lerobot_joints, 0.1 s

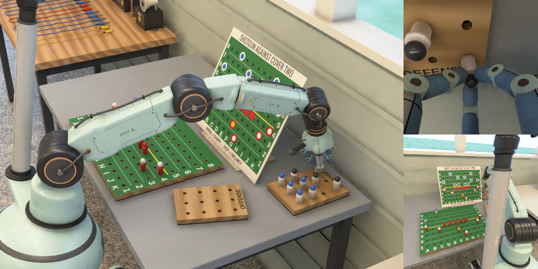R joints 17 51 43 17 62 -83, 699 -161 62, 29 13 -95, 46 85 25, 11, tips 0 -13 145, 12 7 146, -12 7 146. Torso joints 162. Base. Camera -284 -1264 1092, 39 74 -55, 89 -46 1
{"j1.pos": 16.9, "j2.pos": 51.0, "j3.pos": 43.3, "j4.pos": 16.9, "j5.pos": 61.6, "j6.pos": -82.6, "grip.pos": 8, "thumb_x.pos": 0.0, "thumb_y.pos": -12.7, "thumb_z.pos": 145.4, "index_x.pos": 12.0, "index_y.pos": 6.6, "index_z.pos": 146.0, "middle_x.pos": -12.4, "middle_y.pos": 6.5, "middle_z.pos": 145.6, "t1.pos": 162.4, "forward.pos": 0.0, "left.pos": 0.0, "turn_left.pos": 0.0}

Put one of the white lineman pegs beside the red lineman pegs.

{"j1.pos": 17.2, "j2.pos": 49.4, "j3.pos": 43.6, "j4.pos": 16.9, "j5.pos": 62.8, "j6.pos": -82.5, "grip.pos": 0, "thumb_x.pos": 0.0, "thumb_y.pos": -2.7, "thumb_z.pos": 140.7, "index_x.pos": -2.8, "index_y.pos": -1.3, "index_z.pos": 138.1, "middle_x.pos": 1.5, "middle_y.pos": -0.3, "middle_z.pos": 137.7, "t1.pos": 162.4, "forward.pos": -0.2, "left.pos": 0.0, "turn_left.pos": 0.0}
